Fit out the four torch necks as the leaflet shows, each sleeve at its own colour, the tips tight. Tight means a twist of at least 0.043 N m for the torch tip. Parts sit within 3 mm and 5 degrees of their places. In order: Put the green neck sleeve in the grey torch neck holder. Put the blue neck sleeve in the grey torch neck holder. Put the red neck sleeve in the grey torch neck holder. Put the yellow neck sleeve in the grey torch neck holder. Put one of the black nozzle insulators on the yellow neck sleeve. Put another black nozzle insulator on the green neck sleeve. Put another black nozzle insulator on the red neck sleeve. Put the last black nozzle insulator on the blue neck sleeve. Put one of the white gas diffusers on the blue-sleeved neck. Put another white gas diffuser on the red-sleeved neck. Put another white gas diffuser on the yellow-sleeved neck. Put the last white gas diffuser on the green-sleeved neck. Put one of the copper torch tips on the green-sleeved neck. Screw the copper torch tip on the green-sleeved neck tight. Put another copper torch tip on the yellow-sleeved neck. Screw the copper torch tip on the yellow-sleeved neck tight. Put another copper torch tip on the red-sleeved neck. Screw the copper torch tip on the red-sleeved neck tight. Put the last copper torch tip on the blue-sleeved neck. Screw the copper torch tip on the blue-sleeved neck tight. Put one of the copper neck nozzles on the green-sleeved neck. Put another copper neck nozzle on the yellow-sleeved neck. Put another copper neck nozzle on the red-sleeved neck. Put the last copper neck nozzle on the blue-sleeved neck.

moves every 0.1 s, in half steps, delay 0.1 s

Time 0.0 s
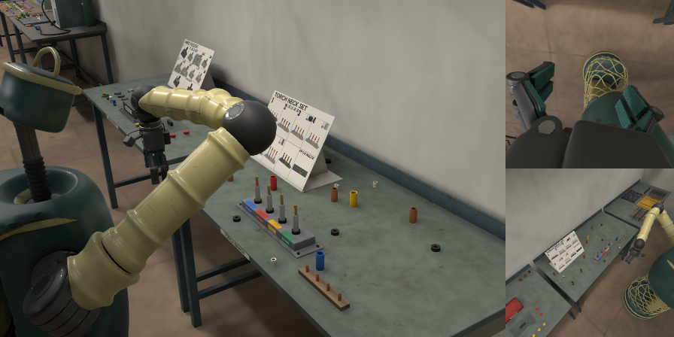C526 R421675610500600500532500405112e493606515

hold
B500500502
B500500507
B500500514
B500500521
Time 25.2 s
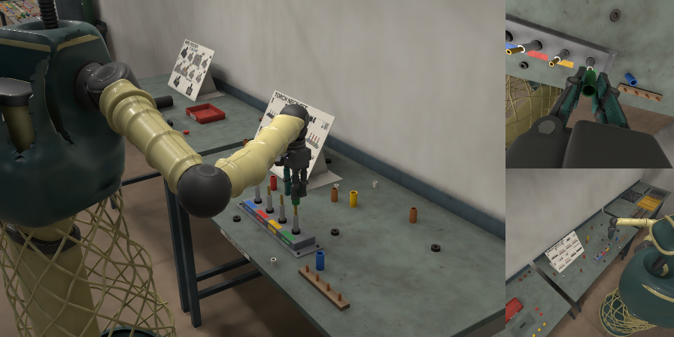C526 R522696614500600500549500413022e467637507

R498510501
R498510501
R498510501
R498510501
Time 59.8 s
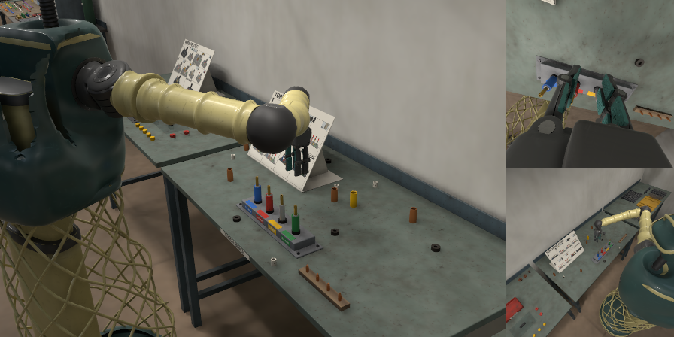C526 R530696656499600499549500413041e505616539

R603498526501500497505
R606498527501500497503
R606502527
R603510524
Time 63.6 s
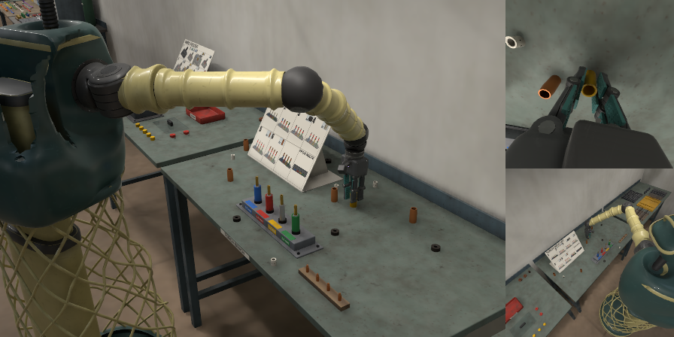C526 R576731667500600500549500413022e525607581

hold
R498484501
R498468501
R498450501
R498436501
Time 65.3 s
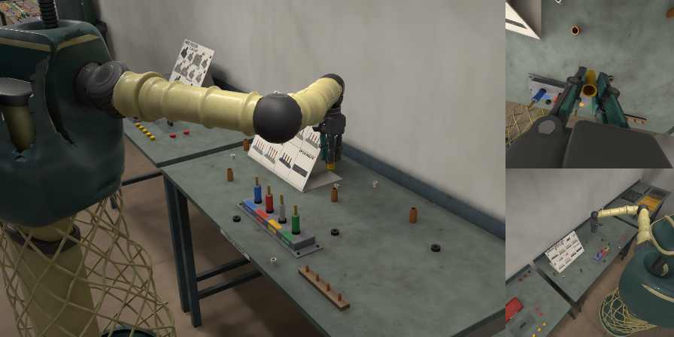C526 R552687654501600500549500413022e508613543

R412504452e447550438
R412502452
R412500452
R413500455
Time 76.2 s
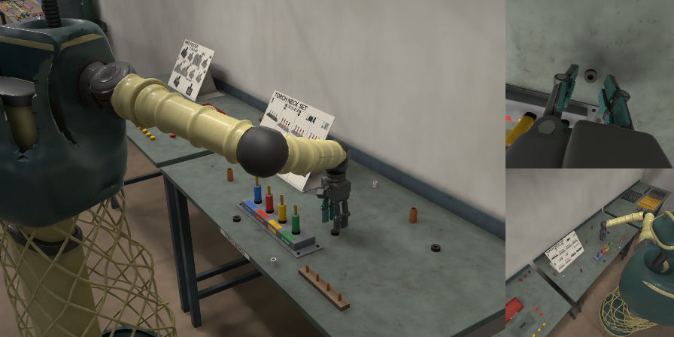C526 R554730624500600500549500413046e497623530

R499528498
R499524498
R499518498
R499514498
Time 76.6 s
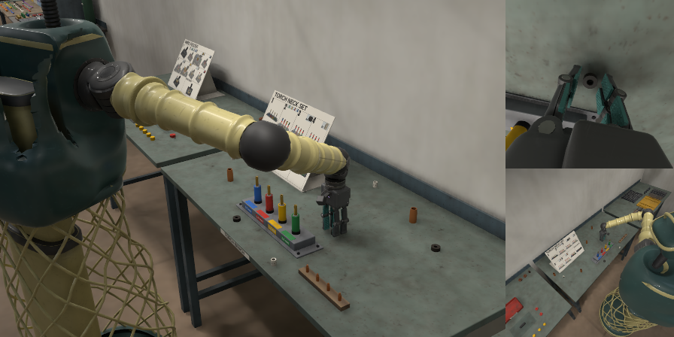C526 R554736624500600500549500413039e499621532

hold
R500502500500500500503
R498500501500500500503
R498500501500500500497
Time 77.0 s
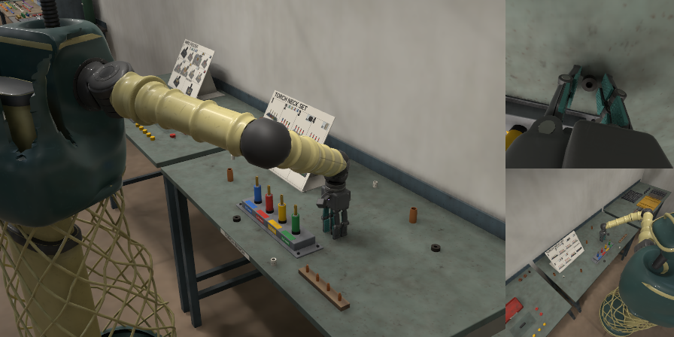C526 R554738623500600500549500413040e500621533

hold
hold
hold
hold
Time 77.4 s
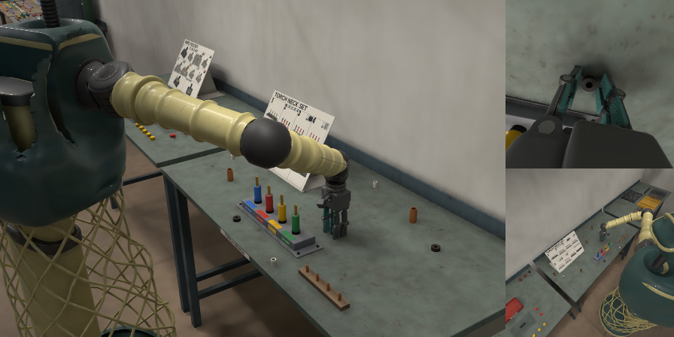C526 R554738623500600500549500413037e500621533

hold
R500500500
hold
hold
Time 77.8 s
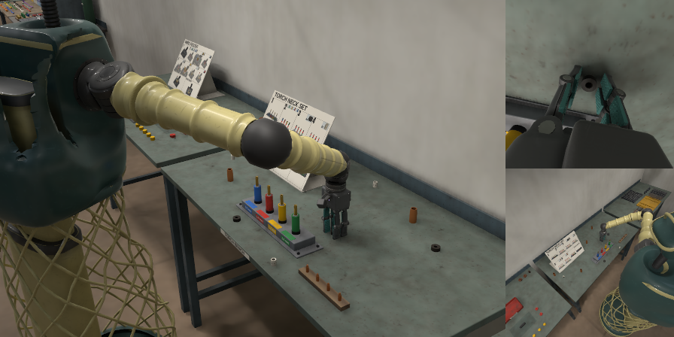C526 R554738623500600500549500413037e500621533

hold
R496500501500500500478
hold
hold
R498500501
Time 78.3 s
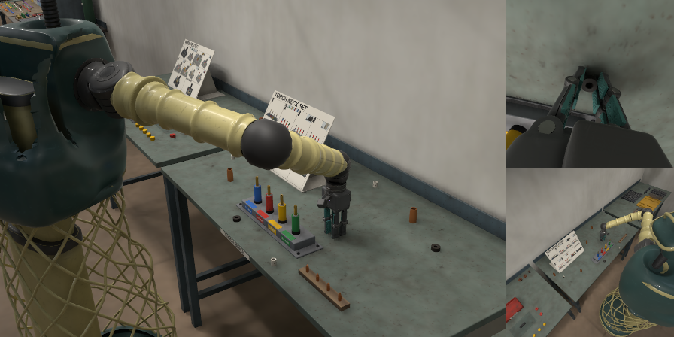C526 R554738623500600500549500413024e500621533

hold
hold
R498484501
R498468501
R497450499
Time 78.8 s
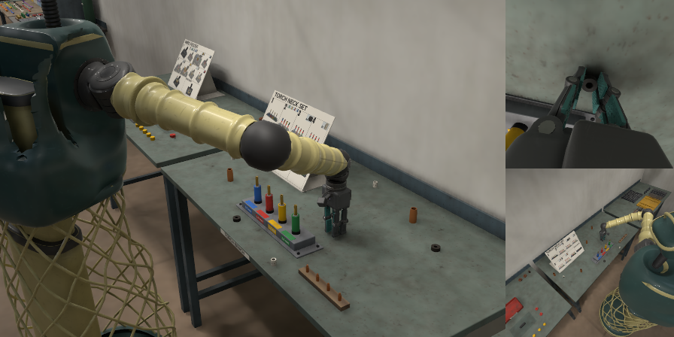C526 R555735623500600500549500413024e499622532

R498436501
R496420501
R492406503
R489400506
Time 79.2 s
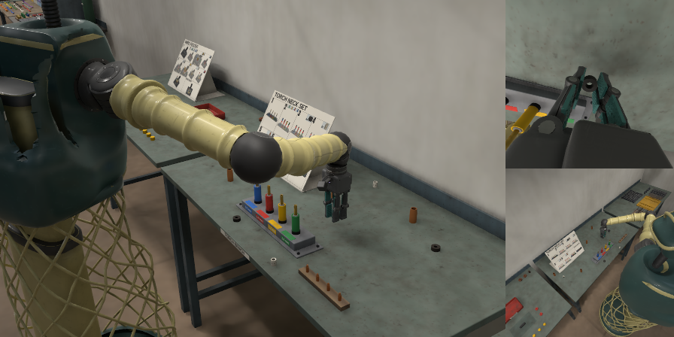C526 R555720623500600500549500413024e493626526

R484402508
R462412512
R437428515
R415454519
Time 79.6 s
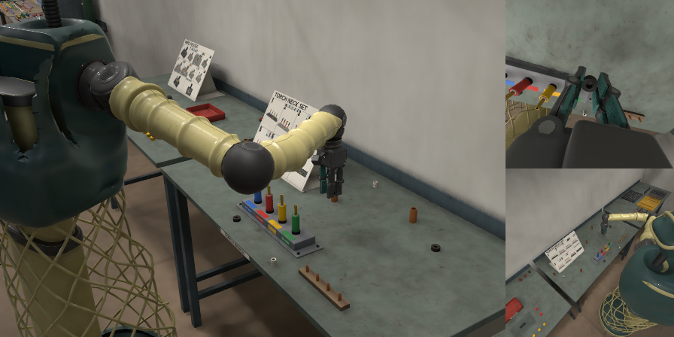C526 R549699624500600500549500413024e488629522

R403478521e474522482
R399494522
R399500522
R407506520
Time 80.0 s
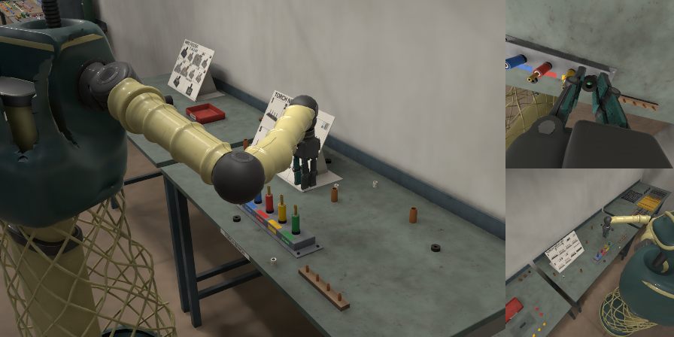C526 R528694628501600500549499413024e483633518

R423512518
R447524513
R470538505
R489538500
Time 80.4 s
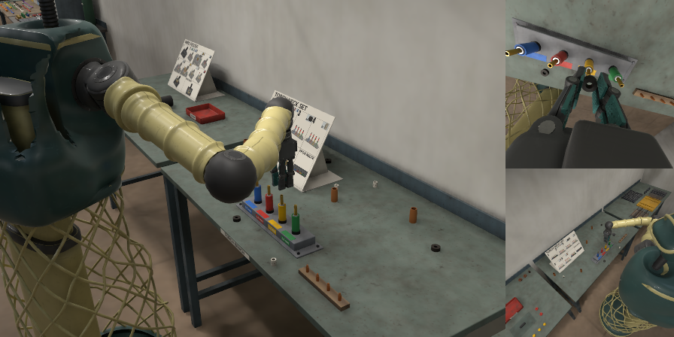C526 R513697632500600499549499413024e481634516

R502530495
R503518497
hold
R495496504
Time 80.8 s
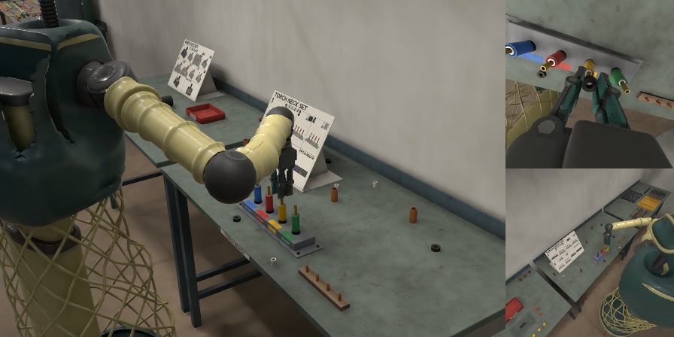C526 R513703631499600500549500413024e480633516

hold
R493496505
hold
R495498504
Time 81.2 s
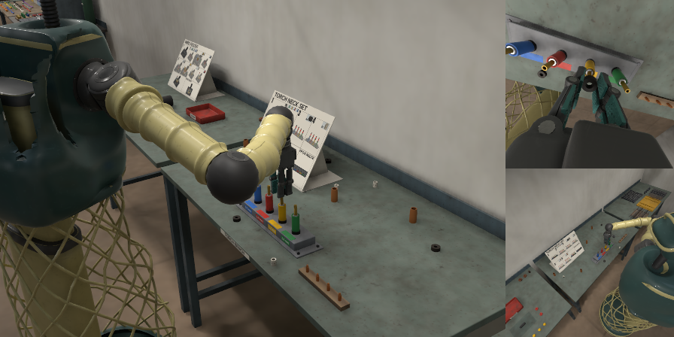C526 R513703631500600500549500413024e481633516

R497498503
hold
hold
hold
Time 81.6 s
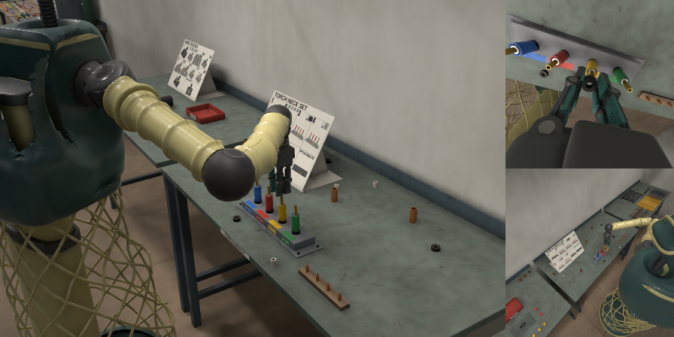C526 R512702632500600500549500413024e481633516

R503504497
R500502500
R498502501
R498502501
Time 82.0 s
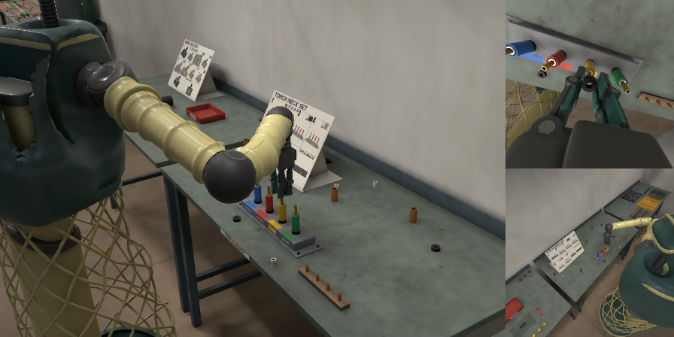C526 R513703631500600500549500413024e481633516

hold
R498500501
R500502500
hold
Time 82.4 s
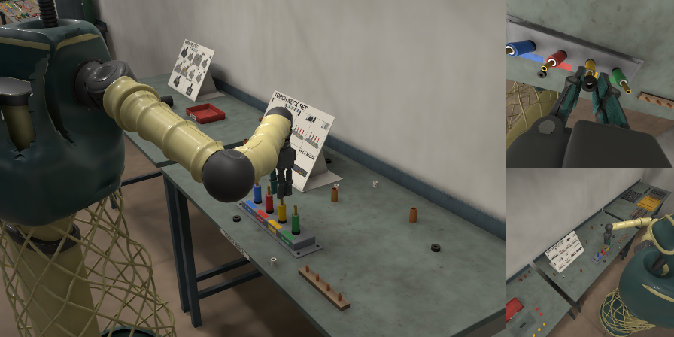C526 R512704631500600500549500413024e480633516

hold
hold
hold
hold
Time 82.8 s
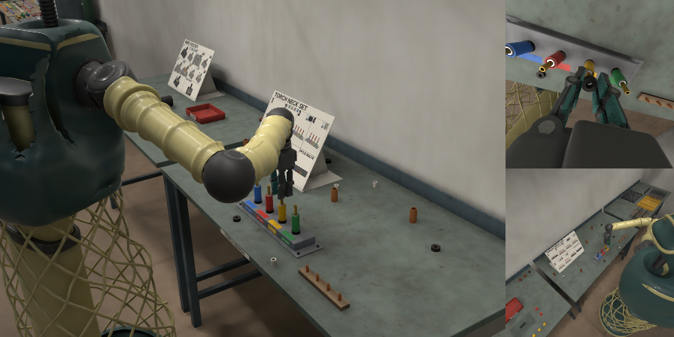C526 R513704631500600500549500413024e480633516

R498498501
hold
R501500497
hold
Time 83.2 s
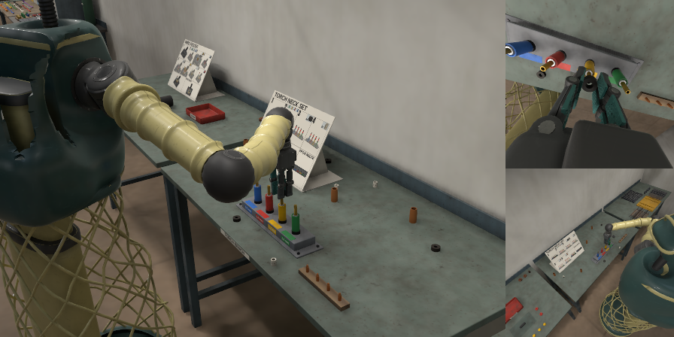C526 R513704631500600500549500413024e480634516

hold
hold
hold
hold
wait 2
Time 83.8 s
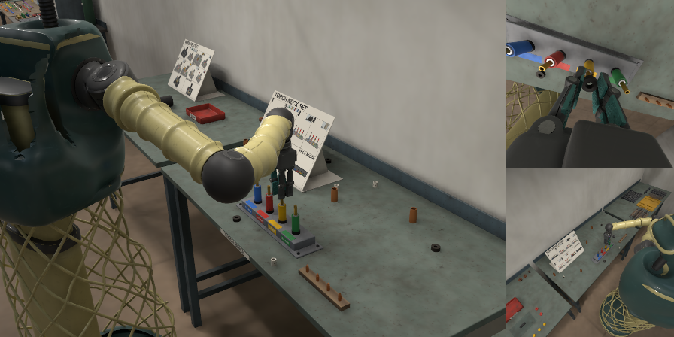C526 R513704630500600500549500413024e480634516

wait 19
R499498503
R497498503
R497498503
R497498503
R497498503
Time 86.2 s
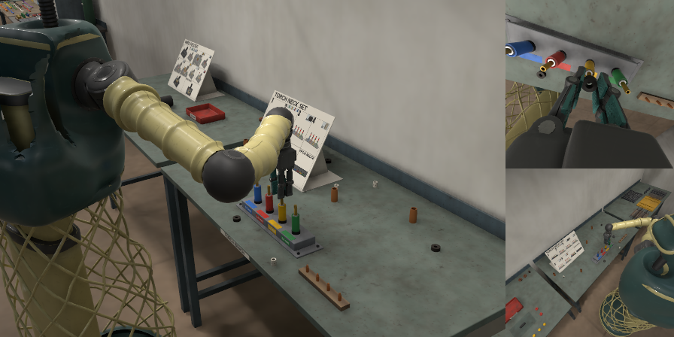C526 R513704631500600500549500413024e480633516

R497498503
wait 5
R500500500
hold
R500500500
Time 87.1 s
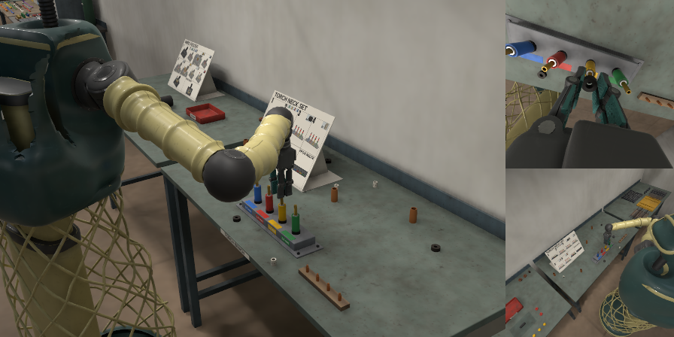C526 R513704631500600500549500413024e481633516

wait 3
R498500501
hold
R498502501
R498502501
R498504501
R498504501
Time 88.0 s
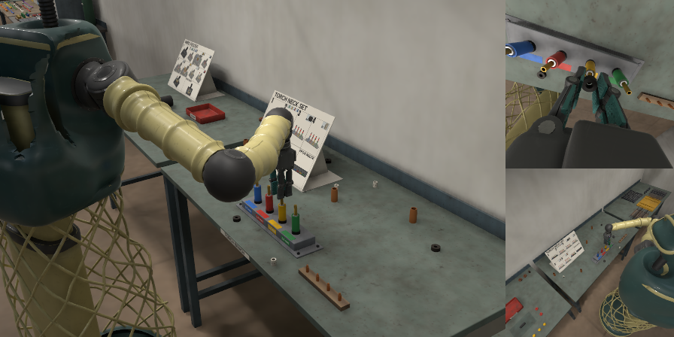C526 R513704631500600500549500413024e481633516

R498506501
R500510500
R500510500
R499510503
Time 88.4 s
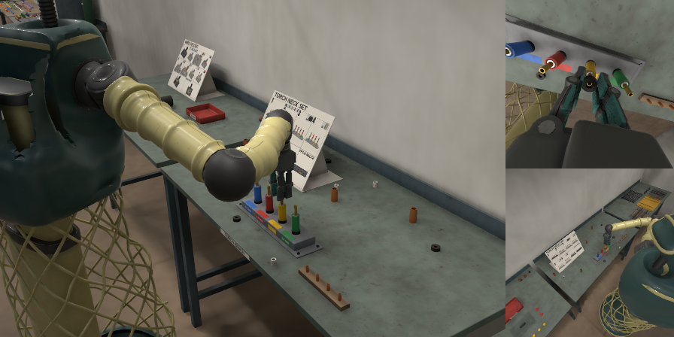C526 R512706631500600500549500413024e481633516

R499510503
R500510500
R500510500
R498510501
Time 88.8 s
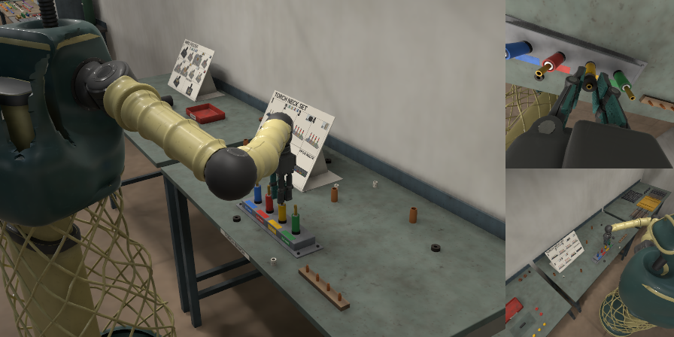C526 R513708631500600500549500413024e482633517

R498510501
R500510500
R500510500
R498508501
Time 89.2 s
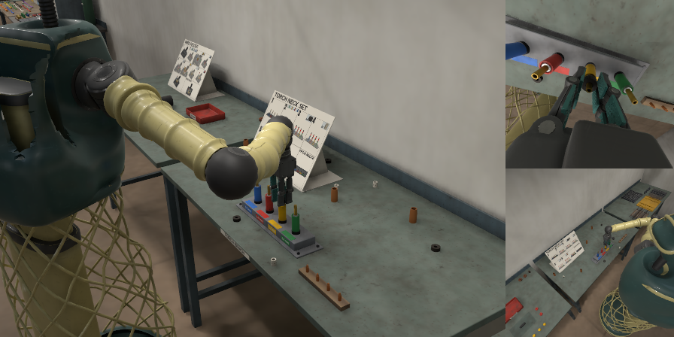C526 R513711631500600500549500413024e482632517

hold
R498502501
R498502501
R498502501
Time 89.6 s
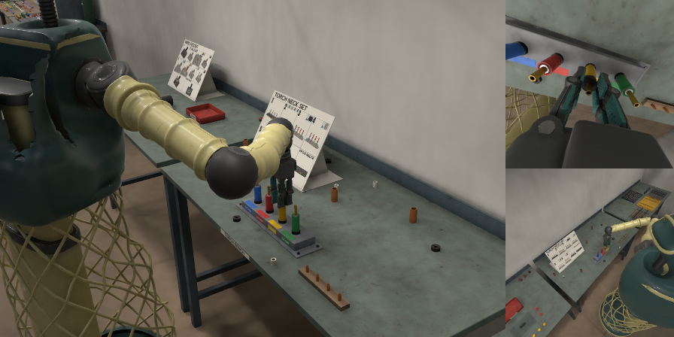C526 R512712631500600500549500413024e482632517

R500502500
R500502500
R498504501
hold
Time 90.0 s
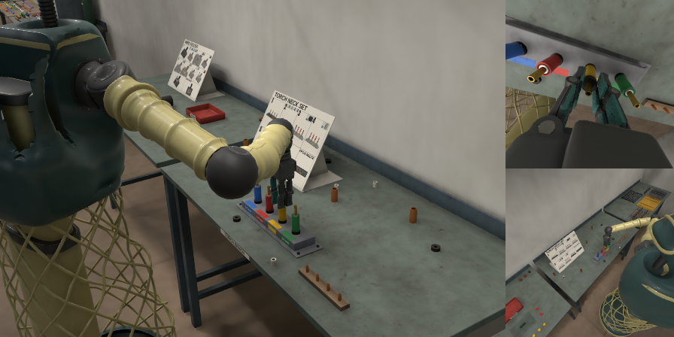C526 R513713631500600500549500413024e482632517

R500500500
hold
hold
hold
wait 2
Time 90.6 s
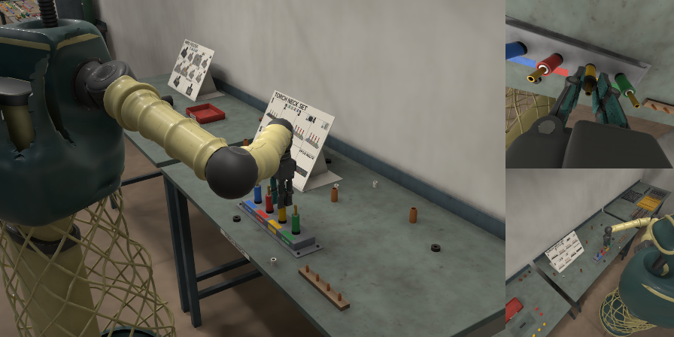C526 R513713631500600500549500413024e482632517

R498500501500500500516
hold
hold
hold
hold
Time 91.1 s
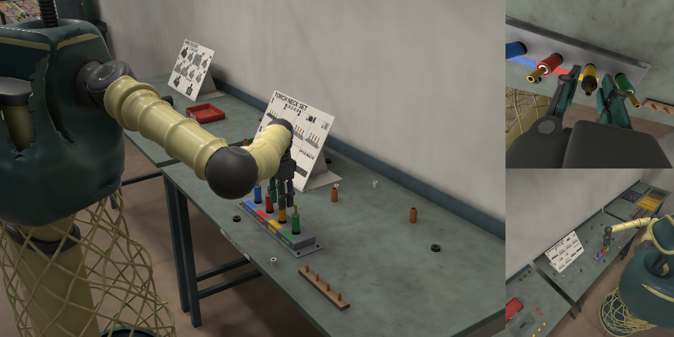C526 R512713631500600500549500413040e482632517

hold
R501488502
R501478502
R498468501
R498456501
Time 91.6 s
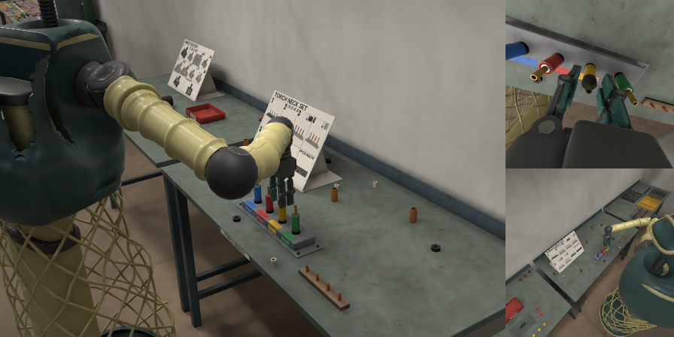C526 R513711631500600500549500413040e482632517

R502446499
R513440495
R540452487
R568472477500502500505
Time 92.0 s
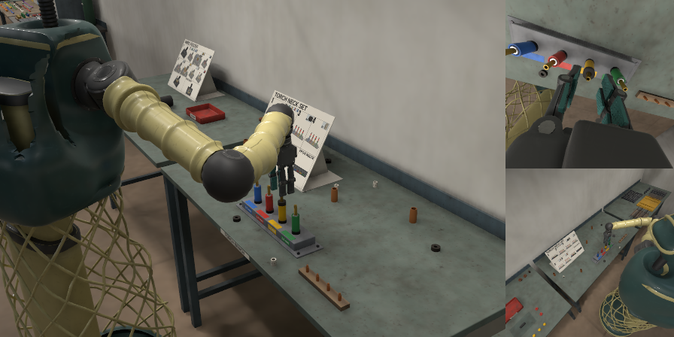C526 R514699631500600500549500413040e480633515

R590488471500504500500
R600498469499506498500
R600500469497508499497
R600500471497508499500
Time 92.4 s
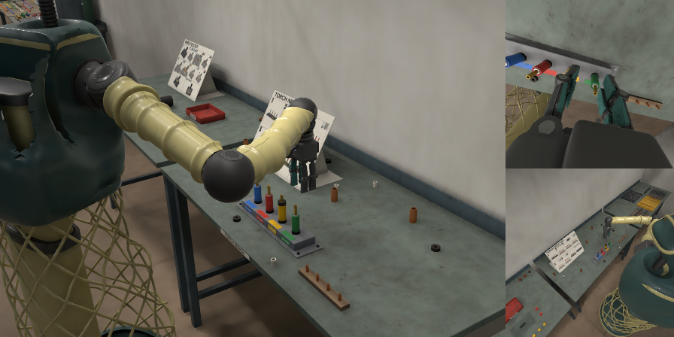C526 R532696625500600500547501412045e481633516

R602500471499508498500
R600500469499508498500
R600500469499508498500
R601498469499510498500
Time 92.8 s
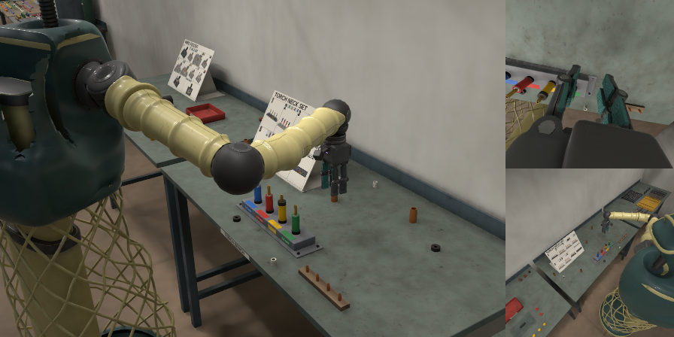C526 R555696618499600500541500409042e486630520

R602498471499510498500
R600498469499508496505
R598496470499508496500
R596494471499508496500
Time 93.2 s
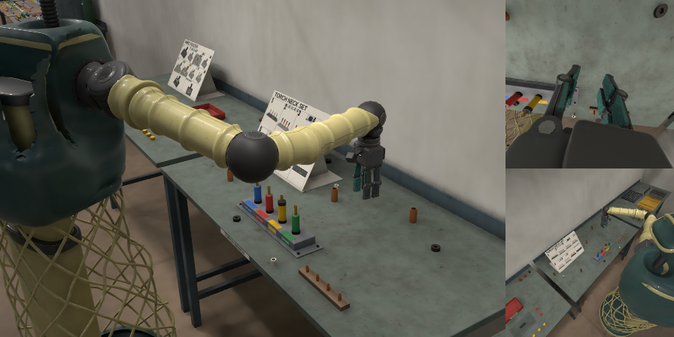C526 R578696611499600500535501406043e493625526

R594494472499508496500
R594494472499508496500
R592496472499508498500
R589500476499508496500
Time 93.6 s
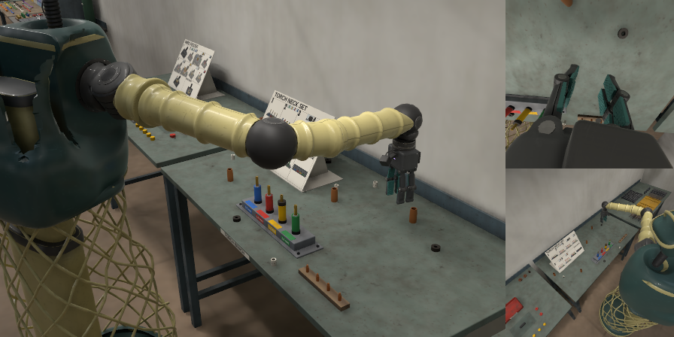C526 R602697603499600500529501404047e502618535

R580518479499506496503
R562534483499504498500
R533538492497502499496
R506536500
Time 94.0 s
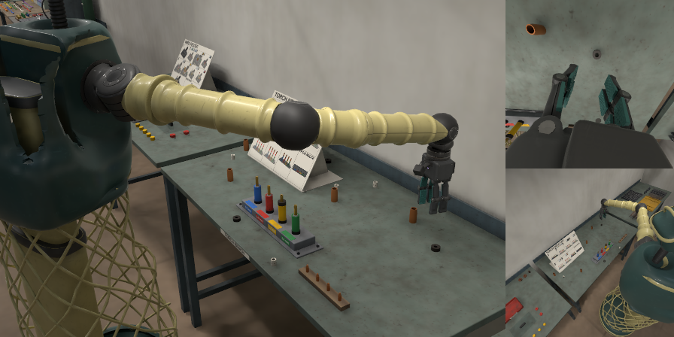C526 R623703595498600501524501403050e511610549

R495534498495498498500e544508584
R480528499490492497507e539522577
R455526527487484499500e536526574
R449508559489484498500e539522577
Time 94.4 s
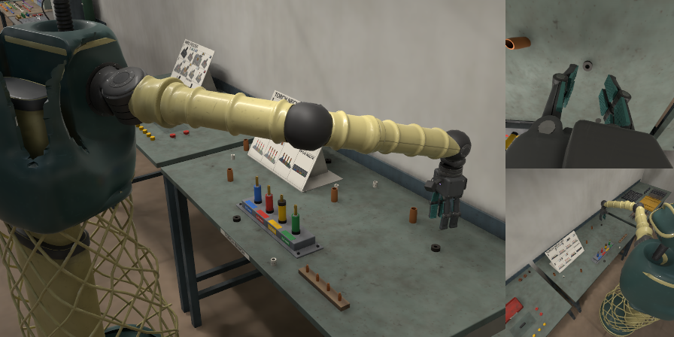C526 R628715592497600503522503402049e513611552

R455490574e542516585
R459474586492486495500
R462466589
R471456590494486489500
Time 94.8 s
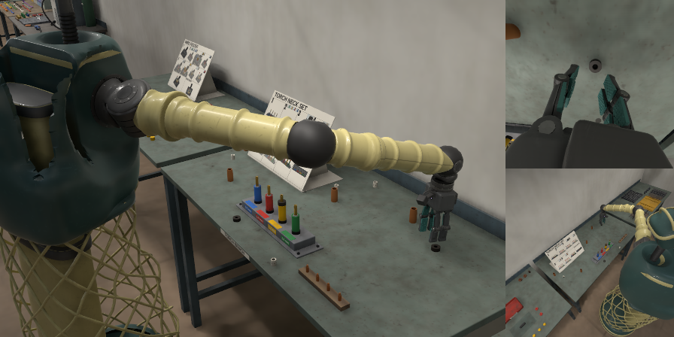C526 R622726595492600502524504403047e513618551

R472460585497488491500
R476464579499490492500
R483464570
R491464557494488489500
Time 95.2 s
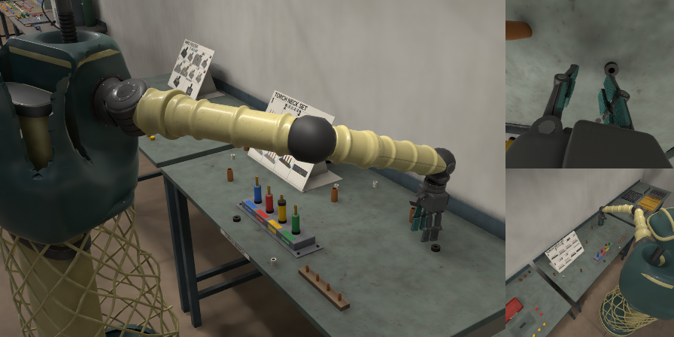C526 R619729602491599505525507403047e514617554

R495464549493490488500
R496464546493490488500
R497458548493490488500
R497454548
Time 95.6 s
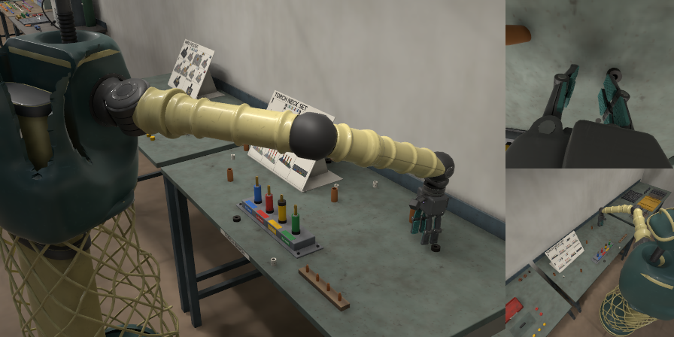C526 R620733603492600505526507404047e515616556

R496452546493490488500
R495450549
R495446549
R495446551
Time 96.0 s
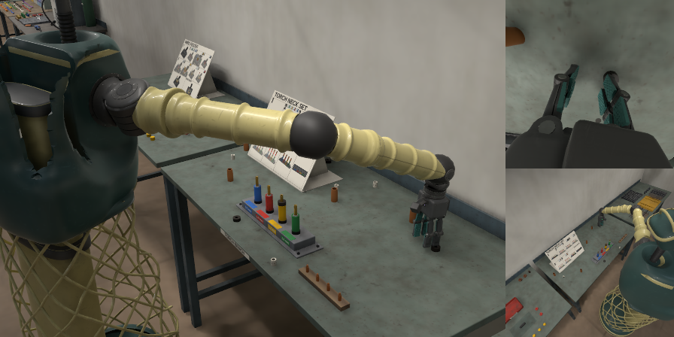C526 R621734602494600505526506404047e516616557

R495446551
R496446546495492491500
R496446542
R498448539495492491500
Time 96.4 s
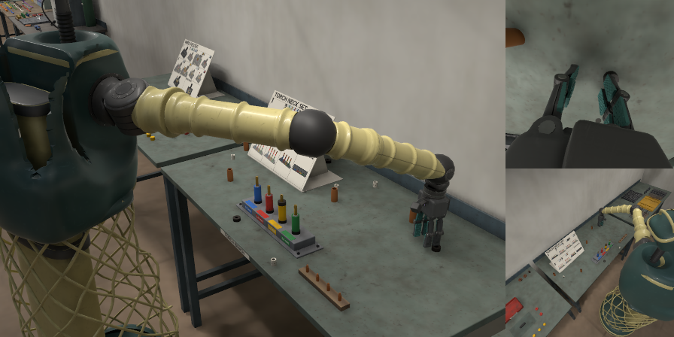C526 R621734602495600505526506404047e516616558

R497450537
hold
R470486535488492496500
R470486535
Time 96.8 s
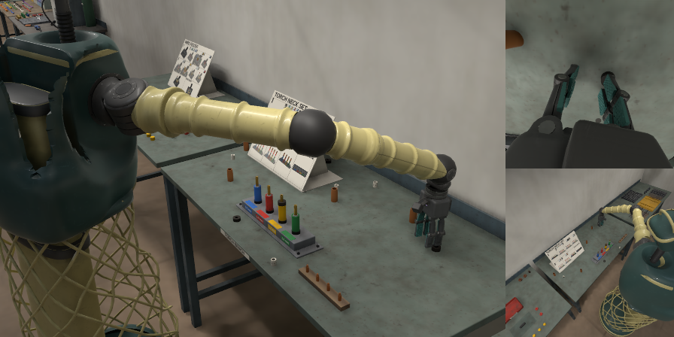C526 R622734602495600505526506404047e516616558

R479484536490492495500
R503480542
R505482524
R513478512497494497500
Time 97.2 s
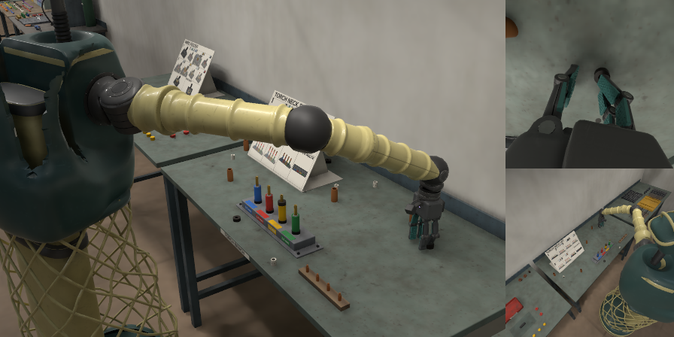C526 R617736602495600501525502403046e517616559

R500500506501496504500
R500508489504500505500
R508514463499502503500
R511508462498504501500
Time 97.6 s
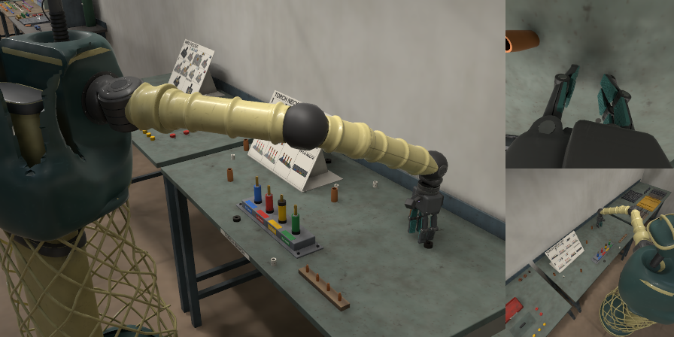C526 R619734607495600504527505404047e518620562

R503504480500504500500
hold
hold
hold
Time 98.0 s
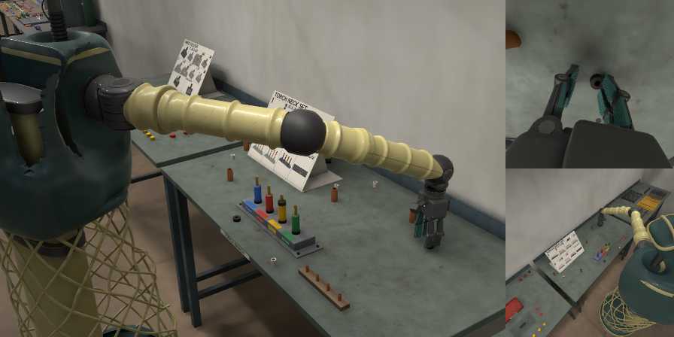C526 R622735602497600503525504403047e517622561

hold
hold
hold
hold
hold
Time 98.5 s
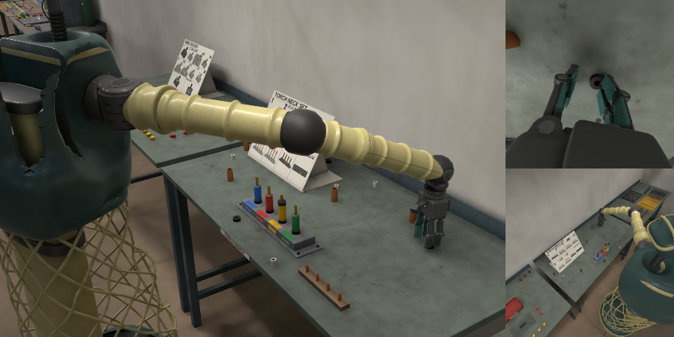C526 R622735602497600503525504403047e518622561

hold
R493504498
R495504498
R495506498
R497508497
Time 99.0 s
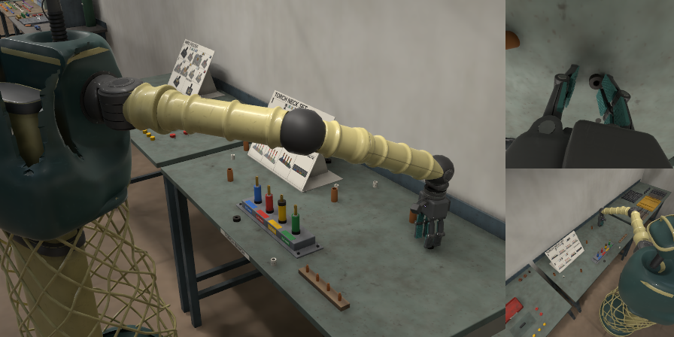C526 R622735602496600503525504403047e518623562

R499508496
R499510496
R499512498500500500500e501582521
R499512498
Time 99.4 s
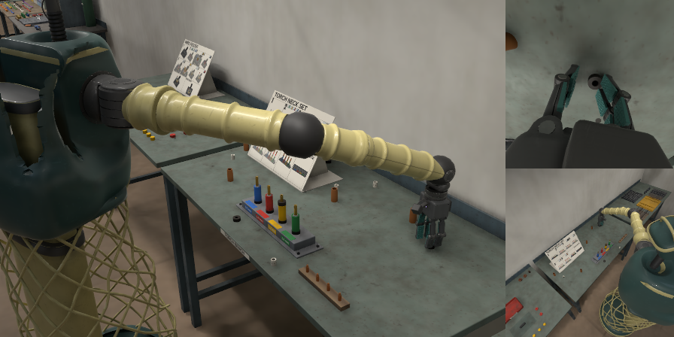C526 R623735601497600503525503403047e518625562

R499514492e501576521
R497502499e518510542
hold
hold
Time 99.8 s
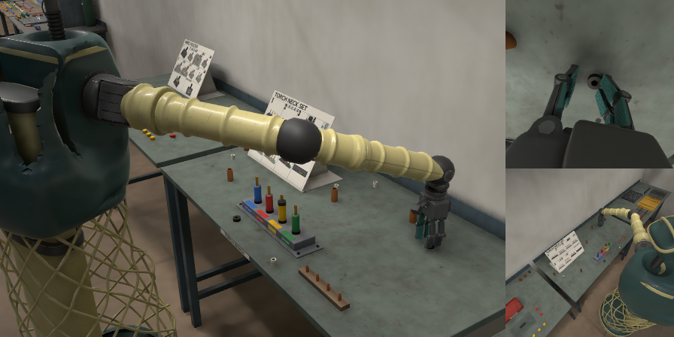C526 R623735601497600502525503403047e517629561

hold
hold
hold
hold
